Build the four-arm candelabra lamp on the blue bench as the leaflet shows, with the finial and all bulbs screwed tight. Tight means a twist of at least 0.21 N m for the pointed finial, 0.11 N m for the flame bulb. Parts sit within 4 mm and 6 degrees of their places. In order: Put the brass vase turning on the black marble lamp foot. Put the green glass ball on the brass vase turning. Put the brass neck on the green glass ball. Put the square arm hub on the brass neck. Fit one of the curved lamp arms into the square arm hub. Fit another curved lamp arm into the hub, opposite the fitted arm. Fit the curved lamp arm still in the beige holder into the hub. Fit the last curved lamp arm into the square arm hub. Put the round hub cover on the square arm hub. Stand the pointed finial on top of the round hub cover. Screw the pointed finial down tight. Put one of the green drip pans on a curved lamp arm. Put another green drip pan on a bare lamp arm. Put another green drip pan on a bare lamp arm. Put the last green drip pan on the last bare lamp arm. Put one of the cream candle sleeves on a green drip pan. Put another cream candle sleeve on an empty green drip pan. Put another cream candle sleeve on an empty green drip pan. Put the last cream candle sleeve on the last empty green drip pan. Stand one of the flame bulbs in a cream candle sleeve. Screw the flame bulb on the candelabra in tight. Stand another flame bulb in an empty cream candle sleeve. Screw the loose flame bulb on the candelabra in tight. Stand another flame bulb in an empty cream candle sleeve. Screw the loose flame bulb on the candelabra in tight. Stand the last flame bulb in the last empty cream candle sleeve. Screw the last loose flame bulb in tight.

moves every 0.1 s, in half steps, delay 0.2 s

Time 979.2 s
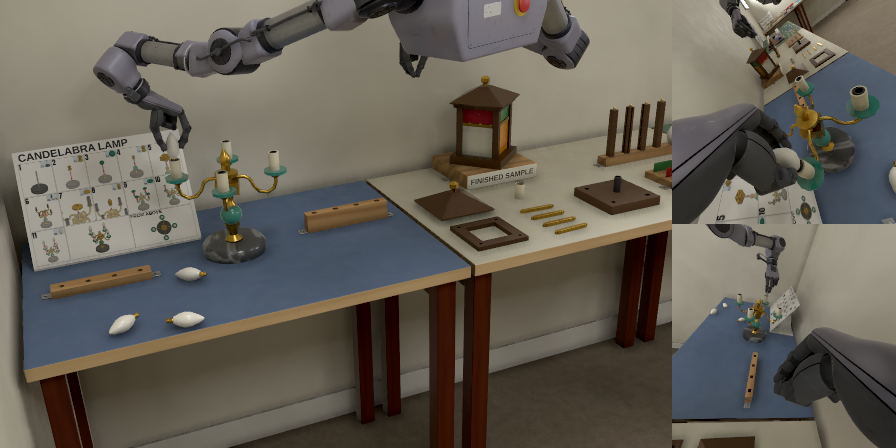C523 R550615758495594467400495499000t515541624i521552625m505549625r488541560l473539555e643599737 L400636690499600500416499446025t514473624i522433624m505432625r488457556l472460551e450575649

L500500502500492500500
L500500502500480500500i500499500m500499500
L500500502500458500500t500501500i500499500m500499500
L500502500500440500500t500503500i500496500m500496500
L502502498502428500500t500504500i500495500
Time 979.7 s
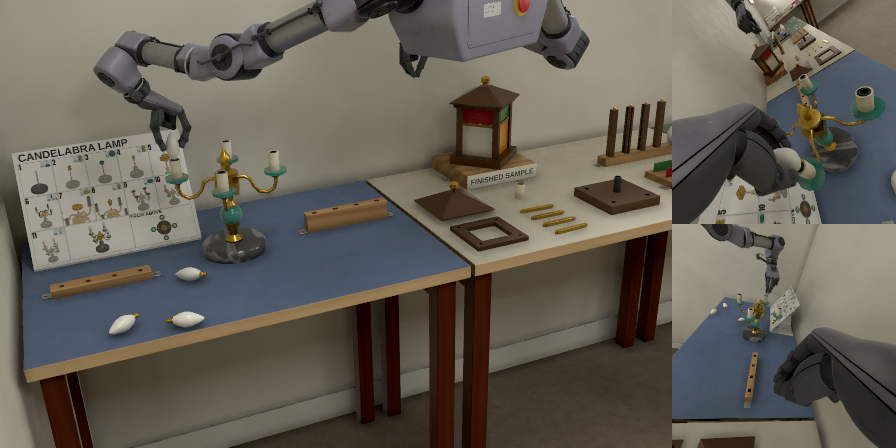C523 R550615758495594467400495499000t515541624i521552625m505549625r488541560l473539555e643599737 L400636690499600500422499437029t514475624i522431625m505431625r488457556l472460551e452584643

L502500500502412500500i500497500m500497500r500500501l500500501
L502502500502404500500r500501505l500501504
L502502502502398500500t501501500m500499500r500503506
L500502502502396500500t501501500i500500501r500502507l500501504
